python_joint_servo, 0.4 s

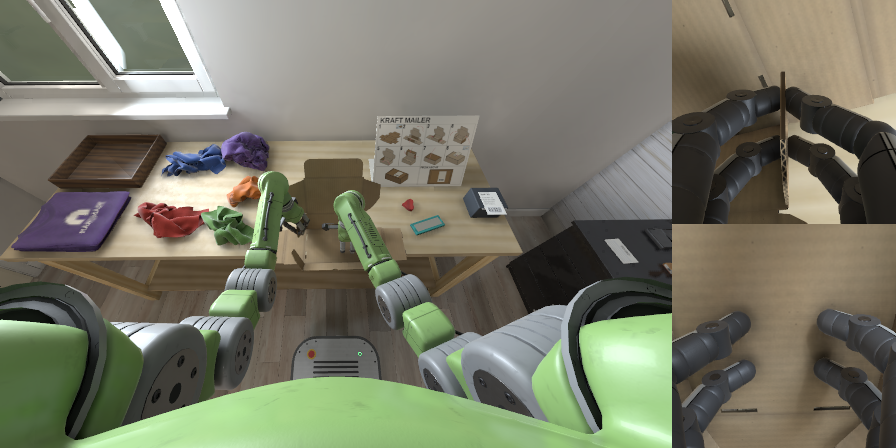R joints -20 0 44 47 35 -110 55, 505 -46 818, 1 -1 -100, 100 1 1, 41, tips 19 -28 146, 18 29 146, -18 28 147, -18 -28 146. L joints -2 13 23 64 54 -125 -66, 551 138 855, -1 -18 -98, 39 91 -17, 0, tips 18 5 146, 18 -7 146, -18 -5 145, -18 7 146. Torso joints 776. Base. Head 0 58. Camera 99 0 1609, 53 0 -85, -1 -100 0
right.servo_j([-0.348, 0.003, 0.773, 0.812, 0.616, -1.928, 0.960])
right.gripper.move(0.041)
right.move_thumb(0.019, -0.028, 0.146)
right.move_index(0.018, 0.029, 0.146)
right.move_middle(-0.018, 0.028, 0.147)
right.move_ring(-0.018, -0.028, 0.146)
left.servo_j([-0.030, 0.232, 0.404, 1.109, 0.949, -2.177, -1.143])
left.gripper.move(0.000)
left.move_thumb(0.018, 0.005, 0.146)
left.move_index(0.018, -0.007, 0.146)
left.move_middle(-0.018, -0.005, 0.145)
left.move_ring(-0.018, 0.007, 0.146)
torso.move(0.776)
base.move(0.000, 0.000, 0.000)
head.move(-0.008, 1.012)

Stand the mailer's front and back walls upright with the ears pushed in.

right.servo_j([-0.347, 0.006, 0.765, 0.805, 0.616, -1.923, 0.956])
right.gripper.move(0.040)
right.move_thumb(0.019, -0.031, 0.147)
right.move_index(0.018, 0.029, 0.147)
right.move_middle(-0.018, 0.031, 0.147)
right.move_ring(-0.018, -0.027, 0.147)
left.servo_j([-0.051, -0.024, 0.390, 1.433, 0.741, -1.854, -1.317])
left.move_thumb(0.018, -0.027, 0.123)
left.move_index(0.018, 0.037, 0.110)
left.move_middle(-0.018, 0.034, 0.113)
left.move_ring(-0.018, -0.034, 0.113)
